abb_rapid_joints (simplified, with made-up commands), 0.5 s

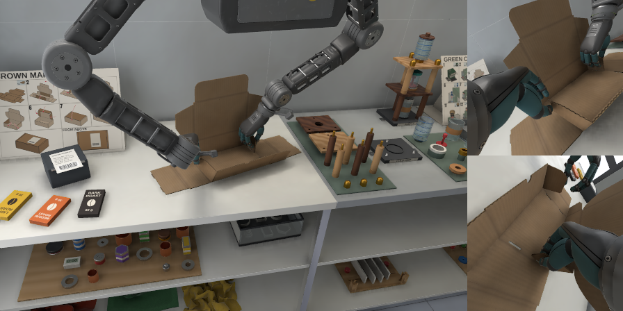R joints 27 41 -103 104 3 -34 2, 194 -80 37, 27 -16 -95, -8 98 -19, 0, tips 14 38 124, 21 50 124, 5 49 123, -12 52 120. L joints -12 52 -88 101 91 61 -44, 114 160 77, 34 -27 -90, -90 18 -39, 22, tips 16 -30 123, 21 -66 124, 4 -69 125, -12 -68 122. Torso joints 608. Base. Camera -872 456 762, 77 -33 -55, -37 -93 5
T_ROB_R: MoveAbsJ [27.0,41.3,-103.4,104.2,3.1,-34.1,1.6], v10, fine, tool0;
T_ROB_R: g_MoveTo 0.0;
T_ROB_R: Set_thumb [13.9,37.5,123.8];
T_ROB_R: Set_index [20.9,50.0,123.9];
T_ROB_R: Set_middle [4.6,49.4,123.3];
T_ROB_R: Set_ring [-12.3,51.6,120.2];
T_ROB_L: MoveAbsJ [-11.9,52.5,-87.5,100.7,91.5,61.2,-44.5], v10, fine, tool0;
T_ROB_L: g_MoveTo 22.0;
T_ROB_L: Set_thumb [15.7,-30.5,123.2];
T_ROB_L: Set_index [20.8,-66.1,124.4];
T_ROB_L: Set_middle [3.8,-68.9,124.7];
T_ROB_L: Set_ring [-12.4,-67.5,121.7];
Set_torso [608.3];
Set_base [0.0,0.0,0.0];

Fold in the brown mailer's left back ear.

T_ROB_R: MoveAbsJ [27.0,40.8,-103.7,102.8,3.5,-33.4,1.4], v20, fine, tool0;
T_ROB_R: Set_thumb [18.2,65.5,110.9];
T_ROB_R: Set_index [19.8,38.1,118.3];
T_ROB_R: Set_middle [4.9,42.4,119.9];
T_ROB_R: Set_ring [-12.3,51.5,120.2];
T_ROB_L: MoveAbsJ [-5.9,61.8,-88.4,100.3,94.6,49.9,-17.1], v150, fine, tool0;
T_ROB_L: g_MoveTo 23.9;
T_ROB_L: Set_thumb [15.0,-28.4,124.0];
T_ROB_L: Set_index [20.9,-66.8,125.5];
T_ROB_L: Set_middle [3.8,-67.4,125.4];
T_ROB_L: Set_ring [-12.5,-66.7,121.7];
Set_base [0.0,-0.2,0.0];
